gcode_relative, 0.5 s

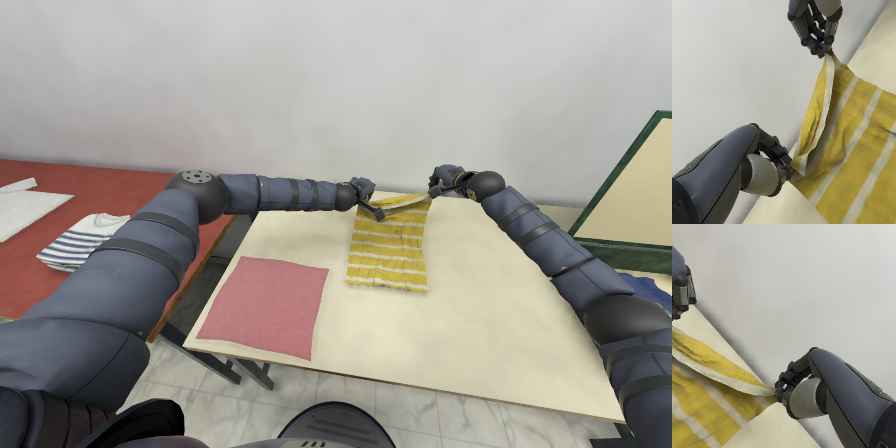R 766 -198 178, 42 2 -91, 87 29 41, 0, tips 17 46 121, 21 57 126, 4 53 124, -13 50 122, -28 52 110. L 736 22 122, 42 1 -91, -83 40 -38, 0, tips 16 -45 121, 20 -58 124, 4 -59 125, -13 -55 122, -27 -57 109. Base. Head 10 45. Camera 131 14 614, 70 12 -71, 17 -99 0

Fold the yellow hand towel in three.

T1 G91 G1 X2.7 Y0.1 Z-2.8
T2 G91 G1 X1.8 Y0.3 Z-3.2
